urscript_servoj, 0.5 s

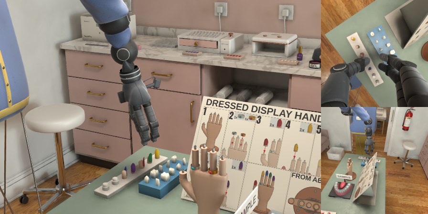R joints 126 -2 -130 119 -37 4 -114, 607 145 148, 15 11 -98, 75 -66 4, 23, tips 0 -24 176, 15 22 178, -15 22 179. Torso joints 715. Camera 1250 -1059 715, -42 85 -33, 90 43 -3
servoj([2.1955, -0.0289, -2.2675, 2.0708, -0.6532, 0.0731, -1.9970])
rq_move(216)
set_thumb([0.000, -0.024, 0.176])
set_index([0.015, 0.022, 0.178])
set_middle([-0.015, 0.022, 0.179])
set_torso([0.715])

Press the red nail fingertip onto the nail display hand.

servoj([2.1021, -0.1383, -2.2700, 1.9644, -0.6843, 0.2307, -2.5043])
rq_move(217)
set_torso([0.716])
